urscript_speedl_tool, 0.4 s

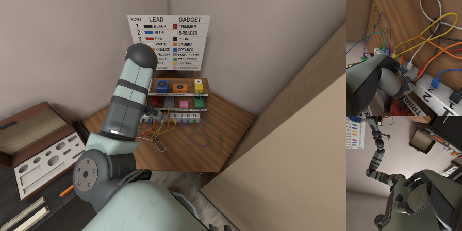R 103 528 -33, 1 -91 42, -94 14 32, 14, tips 15 21 91, 14 58 92, 6 36 62, -9 34 55. L -116 618 473, -21 84 50, -93 -33 16, 4, tips 15 -27 90, 15 -51 91, 5 -36 62, -8 -34 55. Base. Head 39 52. Camera 1510, 0 78 62, 100 0 0

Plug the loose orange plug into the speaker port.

speedl(in_tool([0.000, 0.000, 0.000, 0.00, 0.00, 0.00]), a=5) # right
rq_move(211) # right
set_thumb([0.000, 0.000, 0.000]) # right
set_index([0.000, 0.000, 0.000]) # right
set_middle([0.000, 0.000, 0.000]) # right
set_ring([0.000, 0.000, 0.000]) # right
speedl(in_tool([-0.006, -0.016, 0.066, 0.00, 0.00, 0.00]), a=5) # left
rq_move(239) # left
set_thumb([0.000, 0.003, 0.003]) # left
set_index([0.000, -0.004, 0.004]) # left
set_middle([0.000, 0.000, 0.000]) # left
set_ring([0.000, 0.001, 0.003]) # left
set_base([0.000, 0.000, 0.000])
set_head([0.00, 0.00])
